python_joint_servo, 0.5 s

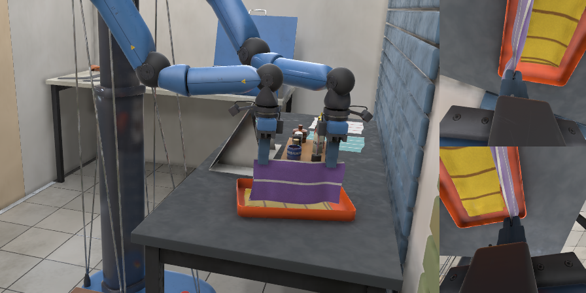R joints -33 25 71 0 -97 -12, 506 60 164, -1 0 -100, 71 -71 0, 2. L joints -2 35 54 0 -90 -132, 636 192 163, 0 0 -100, -71 70 0, 2. Torso joints 837. Base. Camera 1295 -878 568, -68 67 -29, 69 72 4
right.servo_j([-0.574, 0.440, 1.245, 0.002, -1.689, -0.211])
right.gripper.move(0.002)
left.servo_j([-0.042, 0.615, 0.948, -0.001, -1.567, -2.309])
left.gripper.move(0.002)
torso.move(0.837)
base.move(0.000, 0.000, 0.000)

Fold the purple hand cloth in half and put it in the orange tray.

right.servo_j([-0.578, 0.447, 1.114, 0.000, -1.566, -0.215])
right.gripper.move(0.001)
left.servo_j([-0.039, 0.639, 0.789, 0.000, -1.427, -2.312])
left.gripper.move(0.001)
